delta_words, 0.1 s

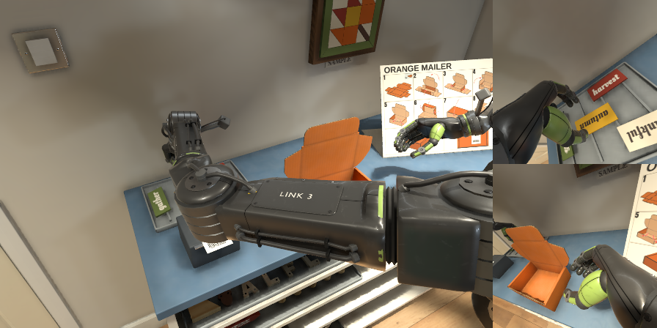R 413 479 724, -73 58 -36, -45 0 89, 37, tips 15 21 124, 21 72 126, 3 72 126, -12 72 122, -27 75 109. L -180 525 718, 0 100 0, 43 0 -90, 53, tips 15 -13 124, 23 -81 126, 6 -81 125, -10 -40 66, -22 -39 60. Base. Camera 620, -2 58 82, 100 4 0

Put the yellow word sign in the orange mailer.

R right 0 open 1t500499500m500500500r500500500 L right 2 down 21 near 2 open 1t500500500i500500500m500500500r500501499l500500500
